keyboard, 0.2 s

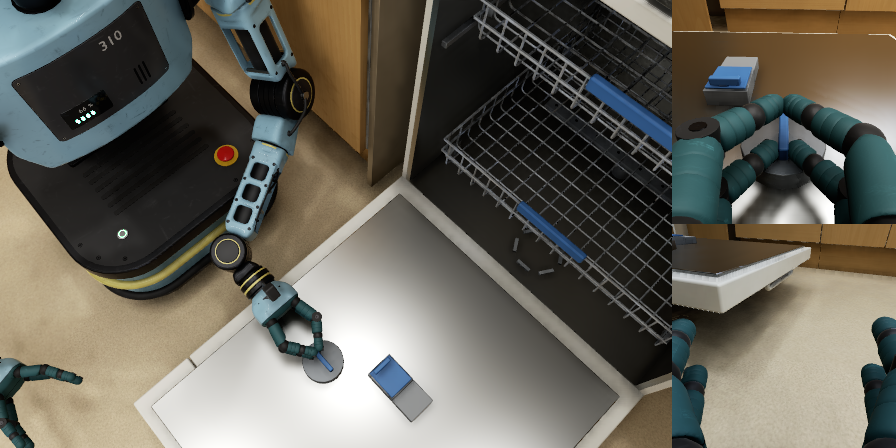R -554 1087 127, 87 7 -49, -48 -5 -87, 112, tips 19 -66 131, 19 66 131, -19 66 131, -19 -66 131. L -75 1024 221, 66 20 -73, -74 -1 -67, 0, tips 19 6 131, 19 -7 130, -19 -10 131, -19 10 131. Camera 1239, -3 91 41, 100 3 0

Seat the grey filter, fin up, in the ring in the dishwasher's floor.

L> d8 r21 w4 q2
